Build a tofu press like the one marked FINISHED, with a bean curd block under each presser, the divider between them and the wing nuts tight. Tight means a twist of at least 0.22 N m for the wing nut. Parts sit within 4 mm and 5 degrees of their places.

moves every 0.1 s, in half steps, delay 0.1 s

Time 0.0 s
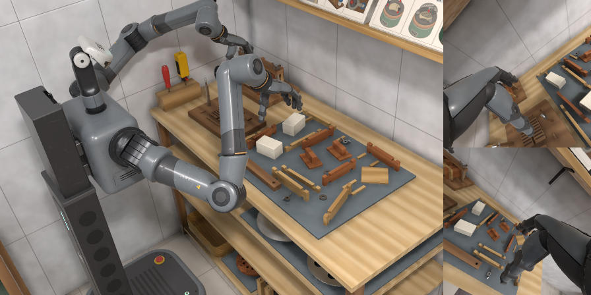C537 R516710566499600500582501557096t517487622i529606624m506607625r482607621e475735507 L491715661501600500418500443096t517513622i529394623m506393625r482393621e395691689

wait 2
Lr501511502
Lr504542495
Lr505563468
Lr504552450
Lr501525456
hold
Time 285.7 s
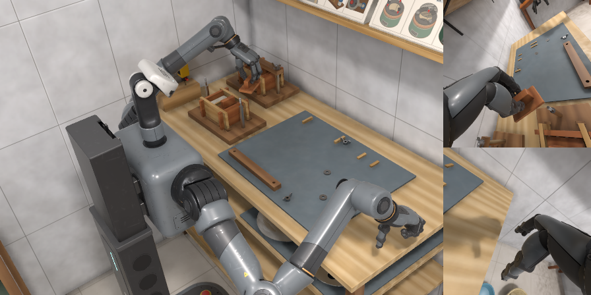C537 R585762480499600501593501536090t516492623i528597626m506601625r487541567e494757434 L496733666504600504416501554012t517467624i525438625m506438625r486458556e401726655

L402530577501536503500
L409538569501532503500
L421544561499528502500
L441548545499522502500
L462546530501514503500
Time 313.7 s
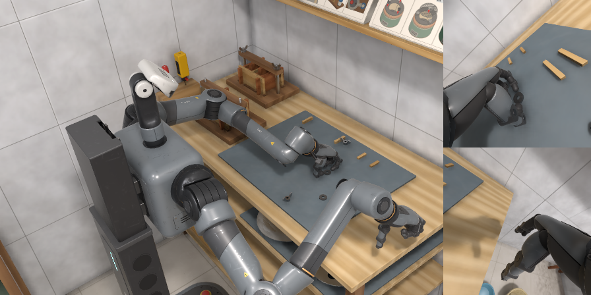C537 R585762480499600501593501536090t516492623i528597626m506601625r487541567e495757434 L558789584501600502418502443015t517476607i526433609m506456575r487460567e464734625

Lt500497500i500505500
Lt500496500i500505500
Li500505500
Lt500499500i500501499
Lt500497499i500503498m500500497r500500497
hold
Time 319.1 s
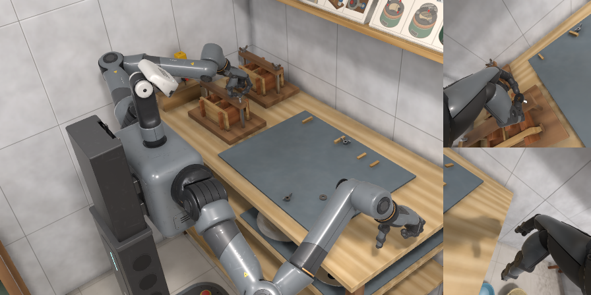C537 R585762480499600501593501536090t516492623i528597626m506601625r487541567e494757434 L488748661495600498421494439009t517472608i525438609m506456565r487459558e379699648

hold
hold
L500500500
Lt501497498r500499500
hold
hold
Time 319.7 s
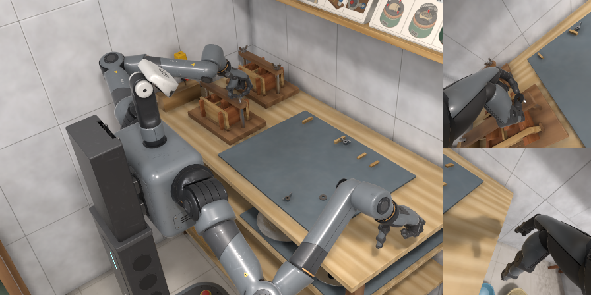C537 R585762480499600501593501536090t516492623i528597626m506601625r487541567e494757434 L488749661494600497421493439009t517472608i525438609m506456565r487458558e380699648

hold
L500500500503500499500
hold
L497502501
L499506502501500498500
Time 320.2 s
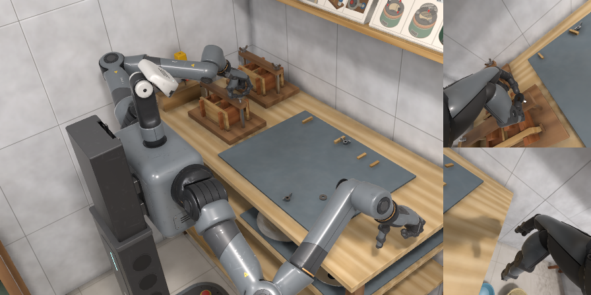C537 R585762480499600501593501536090t516492623i528597626m506601625r487541567e494757434 L488749661494600498421494439009t517472608i525438609m506456565r487458558e380699648

L500508500
L500512500
L500516500
L500518500
L500516500
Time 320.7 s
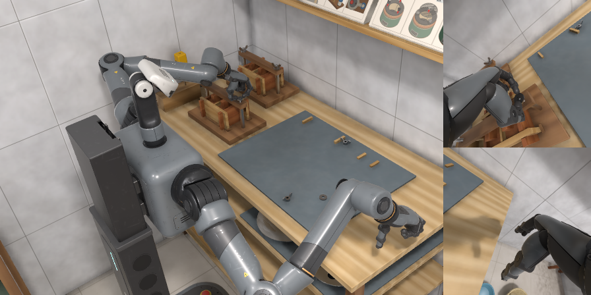C537 R585762480499600501593501536090t516492623i528597626m506601625r487541567e494757434 L488752661495600499421495439009t517472608i525438609m506456565r487458558e379700648

L500512500
L500506500
hold
L498502499
L498502499502500501500
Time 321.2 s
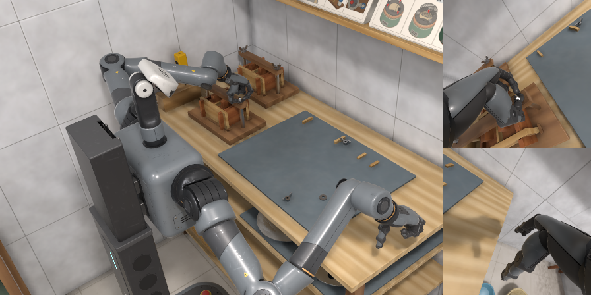C537 R585762480499600501593501536090t516492623i528597626m506601625r487541567e494757434 L488754661495600499421495439009t517472608i525438609m506456565r487458558e380700648

L500500500
hold
hold
Lt501498499i500502499
Lt499500500i500501500
Lt500501500i500499500
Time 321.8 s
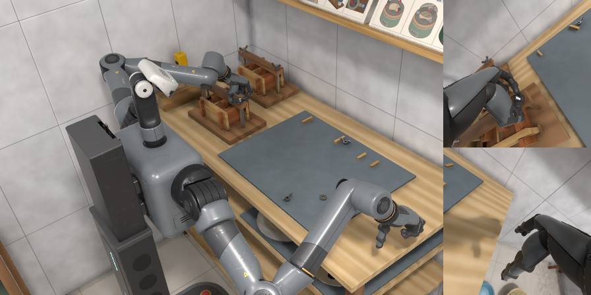C537 R585762480499600501593501536090t516492623i528597626m506601625r487541567e494757434 L488755661495600500421495439009t518472608i525438609m506456565r487458558e380701649

Lt500502500i500498500
Lt500503500i500497500
Lt500504500i500494500m500500502r500500501
Lt500505500i501493500m500501505r500501504
Lt500503500m500501507r500502506
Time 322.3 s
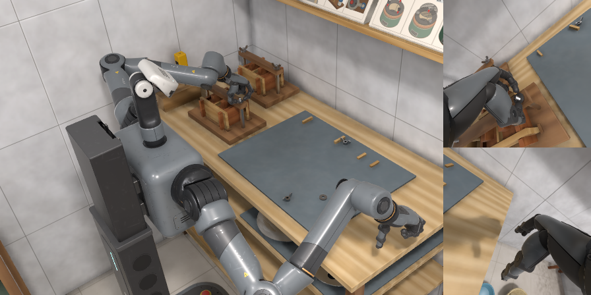C537 R585762480499600501593501536090t516492623i528597626m506601625r487541567e494757434 L488755661494600500421495439015t517476608i526434609m506456566r487458559e380701649

Lm500500506r500502506
Lm500499505r500501504
L500496500r500500503
L500492500
L502482496
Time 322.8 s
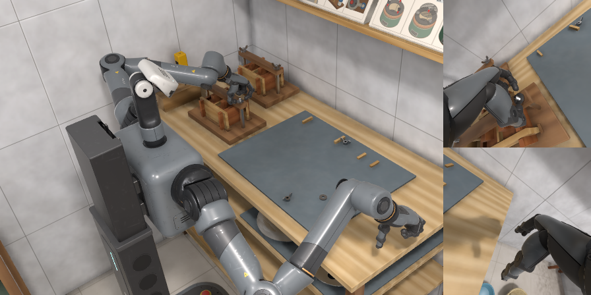C537 R585762480499600501593501536090t516492623i528597626m506601625r487541567e494757434 L488754661494600500421495439019t517479608i526430609m506456574r487460566e380701649

L504470491
L512466475501502498500
L526474452500504500500
L540490428500504500500t500502500i500497500
L552512409501506498500e566526525
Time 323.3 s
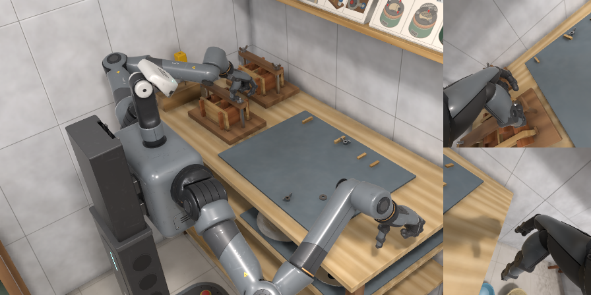C537 R585762480499600501593501536090t516492623i528597626m506601625r487541567e494757434 L492747653495600500420496440019t517479608i526430609m506456575r487460567e383701650

L557522398501506498500
L559526392501506498500t500501500
L559528392499506497500
L559528392499506497500e610536500
L557526392501506498500e611532491
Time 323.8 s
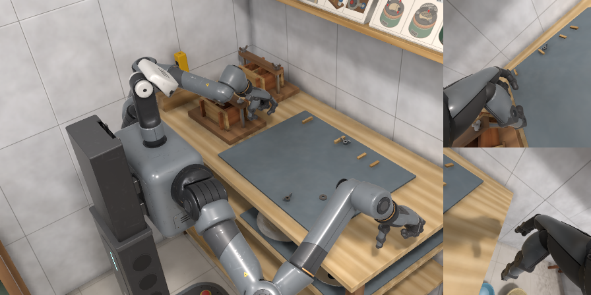C537 R585762480499600500593501536090t516492623i528597626m506601625r487541567e494757434 L509754625497600500417497444023t517481608i526427609m506456575r487460567e406711656

L557526392501506498500e612528481
L559526392501506498500
L558526394502506496500
L559526392502506496500
L557528392499506497500
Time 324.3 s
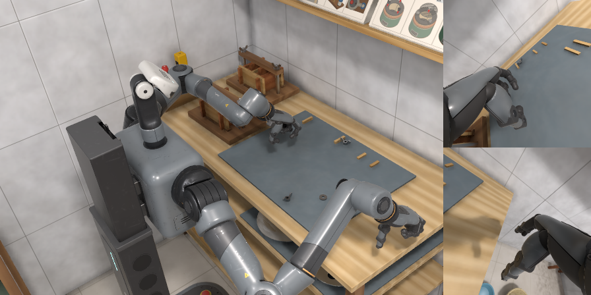C537 R585762480499600500593501536090t516492623i528597626m506601625r487541567e495758434 L525761596498600501414499449023t517481608i526427609m506456575r487460567e437719649

L556528393499508497500e587510436
L558526394500508496500
L558526394500506496500
L555530397499506497500
L549532412501506498500
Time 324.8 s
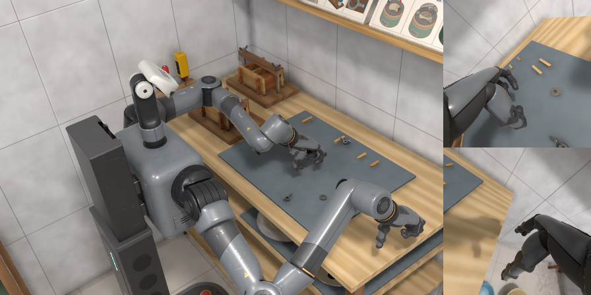C537 R585762480499600500593501536090t516492623i528597626m506601625r487541567e495758434 L542769567500600502411501454023t517481608i526427609m506456575r487460567e462723630

L536534433e536506437
L524530458499502497500
L512522481
L504516495
hold
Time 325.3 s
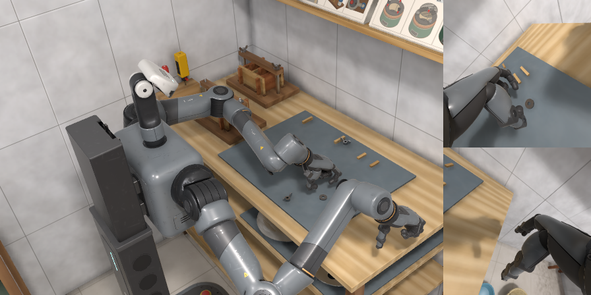C537 R585762480499600501593501536090t516492623i528597626m506601625r487541567e494757434 L549776553500600502410501456023t517481608i526427609m506456575r487460567e472726615

hold
hold
L499510502
L500524500498502499500
L500540500
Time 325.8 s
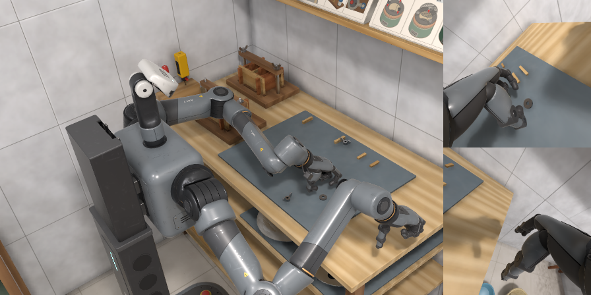C537 R585762480499600501593501536090t516492623i528597626m506601625r487541567e494757434 L550778553501600502410502456023t517481608i526427609m506456575r487460567e472727615

L500552500498500499500
L500548500
L498540499498500499500
L498524499
L500512500
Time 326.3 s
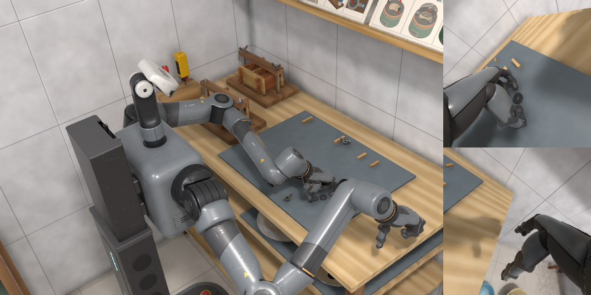C537 R585762480499600501593501536090t516492623i528597626m506601625r487541567e494757434 L550789553502600500410502457023t517481607i526427609m506456575r487460567e471733614

L499514502
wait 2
L499512502
L499508502t501501501
L499506502
L500504500
L500502500
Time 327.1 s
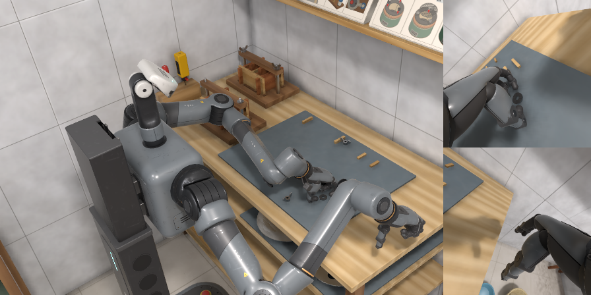C537 R585762480499600501593501536090t516492623i528597626m506601625r487541567e494757434 L550789553502600500410502457023t517481607i526427609m506456575r487460567e470733615

L500500500t500501501
Lt500498501i500502501
Lt500495500i500505500
hold
Li500505500
Lt500498500i500505500
Lt500498500i500505500
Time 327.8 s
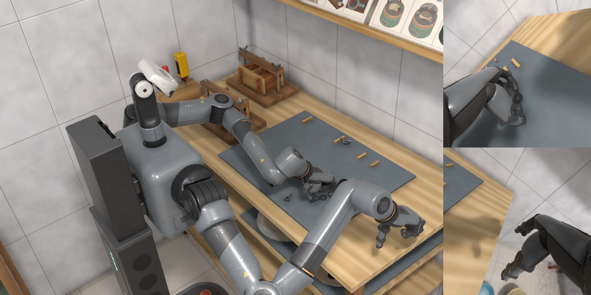C537 R585762480499600501593501536090t516492623i528597626m506601625r487541567e494757434 L550789553501600500410501457016t517477607i526432609m506456575r487460567e471733614

Lt500498500i500505500
Lt500497500i500505500
Lt500496500i500505500
Lt500501500i500501500
Lt500498499i500502498m500500499r500500499
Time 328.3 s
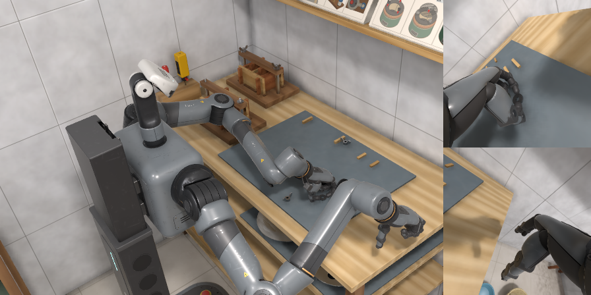C537 R585762480499600501593501536090t516492623i528597626m506601625r487541567e494757434 L550789553501600500410501457010t517474608i525438609m506456575r487460567e471733614

Lt501497499i500503498m500500497r500500497
Lt501496499i500504498
L499498502m500500497r500500497
L499496502t500497499m500500497r500500497
L500488500m500500497r500500497e501488503
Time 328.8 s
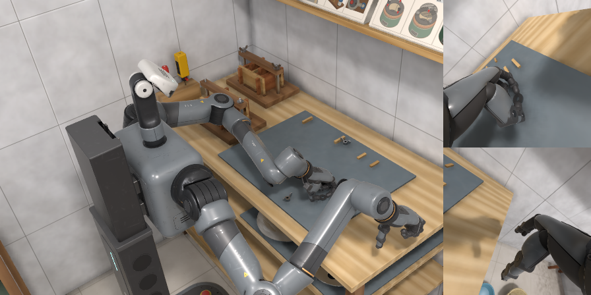C537 R585762480499600501593501536090t516492623i528597626m506601625r487541567e494757434 L550789553501600500410501457009t518473608i525438609m506456572r487460564e471733615

L500480500m500500497r500500497e504482502
L500474500
L500472500m500500497r500499498
L500476500
L499484502
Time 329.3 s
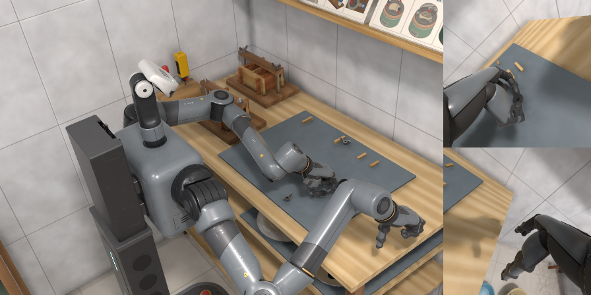C537 R585762480499600501593501536090t516492623i528597626m506601625r487541567e494757434 L550784553502600500410501457009t517472608i525438609m506456567r487459560e471730615

Lm500500499r500499499
L500496500
hold
hold
hold
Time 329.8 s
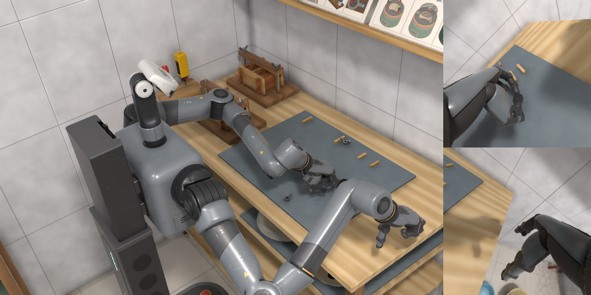C537 R585762480499600501593501536090t516492623i528597626m506601625r487541567e494757434 L550781553501600500410501457009t517472608i525438609m506456565r487458558e471729615

L494490509
L488478519
L478458538
L467440556
L459424570497498501500e456466571
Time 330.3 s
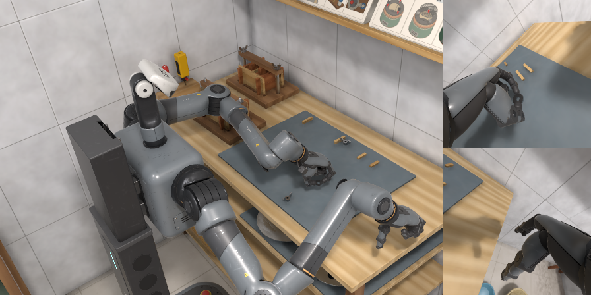C537 R585762480499600501593501536090t516492623i528597626m506601625r487541567e494757434 L546775559502600500410502457009t517472608i525438609m506456565r487458558e469727620

L454416576e450464570
L452412580e445462566
L452412582499500502500e437460565
L453412583
L453416584498500504500
